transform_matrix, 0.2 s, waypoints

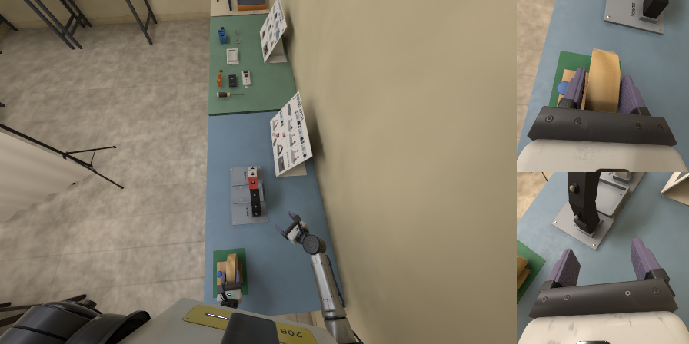R 324 -98 960, 48 66 -58, 81 -59 0, 80. L 56 104 918, 79 22 -58, 27 -96 0, 50. Base. Head 10 68. Camera 216 10 1804, 37 7 -93, 17 -98 0
right matrix: 0.341 0.808 0.480 0.324 0.463 -0.589 0.662 -0.098 0.818 -0.003 -0.575 0.960; gripper: 0.080
left matrix: 0.555 0.266 0.788 0.056 0.153 -0.964 0.217 0.104 0.818 0.000 -0.576 0.918; gripper: 0.050
base: 0.000 0.000 0.000
head: 0.175 1.187

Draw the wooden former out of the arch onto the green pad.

right matrix: 0.341 0.808 0.480 0.324 0.463 -0.589 0.662 -0.098 0.818 -0.004 -0.575 0.960
left matrix: 0.555 0.265 0.788 0.056 0.152 -0.964 0.218 0.105 0.818 -0.001 -0.575 0.917; gripper: 0.062
